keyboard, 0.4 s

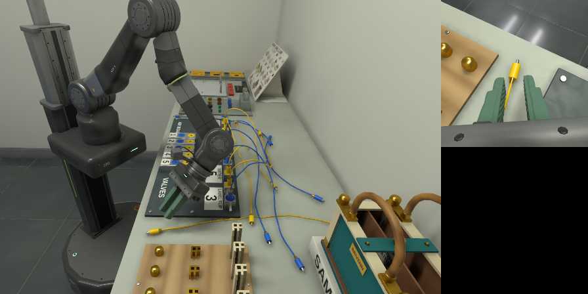R -122 513 497, -58 71 -40, -58 0 82, 21. Camera 570, 2 53 85, 100 -4 0

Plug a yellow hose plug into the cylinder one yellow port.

> a2 f3 s1 z6
